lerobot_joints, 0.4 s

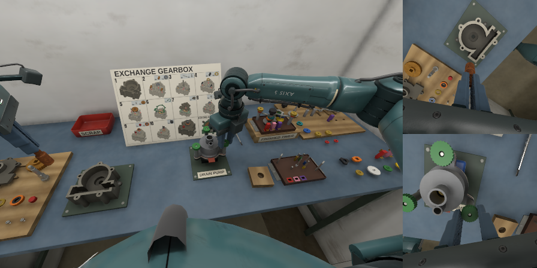R joints 88 39 -92 103 -92 88 40, 450 -144 975, -1 0 -100, 41 -91 -1, 26. L joints 106 71 -89 113 -79 102 -22, 391 328 1101, 1 0 -100, -91 -42 -1, 5. Torso joints 433. Base. Head -9 45. Camera 110 -12 1364, 70 -11 -70, -15 -99 0
{"right_j1.pos": 87.7, "right_j2.pos": 38.6, "right_j3.pos": -91.6, "right_j4.pos": 103.1, "right_j5.pos": -92.0, "right_j6.pos": 87.5, "right_j7.pos": 40.3, "right_grip.pos": 24, "left_j1.pos": 105.8, "left_j2.pos": 71.1, "left_j3.pos": -89.1, "left_j4.pos": 113.5, "left_j5.pos": -79.1, "left_j6.pos": 102.0, "left_j7.pos": -21.6, "left_grip.pos": 4, "t1.pos": 433.5, "forward.pos": 0.0, "left.pos": 0.0, "turn_left.pos": 0.0, "pan.pos": -8.5, "tilt.pos": 44.7}

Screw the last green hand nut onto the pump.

{"right_j1.pos": 88.1, "right_j2.pos": 38.6, "right_j3.pos": -91.3, "right_j4.pos": 103.2, "right_j5.pos": -91.6, "right_j6.pos": 88.0, "right_j7.pos": 40.3, "right_grip.pos": 35, "left_j1.pos": 103.9, "left_j2.pos": 69.0, "left_j3.pos": -88.5, "left_j4.pos": 105.6, "left_j5.pos": -80.0, "left_j6.pos": 98.0, "left_j7.pos": -19.6, "left_grip.pos": 0, "t1.pos": 433.6, "forward.pos": 0.0, "left.pos": 0.0, "turn_left.pos": 0.0, "pan.pos": -8.5, "tilt.pos": 44.7}
